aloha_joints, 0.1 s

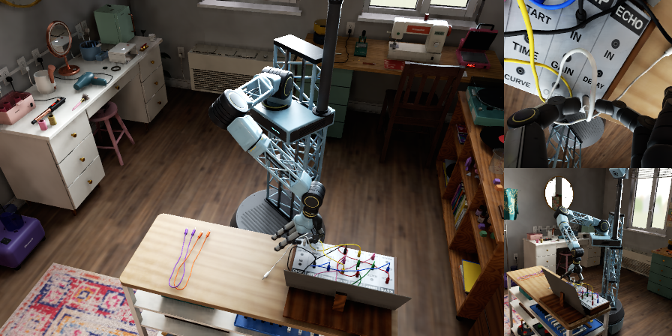R joints -25 73 53 108 95 -54 -27, 337 548 69, 6 -3 -100, 88 -47 6, 20, tips 0 -23 158, 30 125 157, 0 21 160, -30 125 157. Torso joints 613. Base. Camera 1189 1318 1410, -46 -62 -63, -80 60 0
[-0.428, 1.277, 0.930, 1.882, 1.660, -0.938, -0.463, 0.13, 0.000, -0.023, 0.158, 0.030, 0.125, 0.157, 0.000, 0.021, 0.160, -0.030, 0.125, 0.157, 0.613, 0.000, 0.000, 0.000]

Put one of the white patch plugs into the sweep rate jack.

[-0.428, 1.276, 0.930, 1.882, 1.660, -0.938, -0.463, 0.10, 0.000, -0.020, 0.158, 0.030, 0.124, 0.157, 0.000, 0.017, 0.160, -0.030, 0.124, 0.157, 0.613, 0.000, 0.000, 0.000]
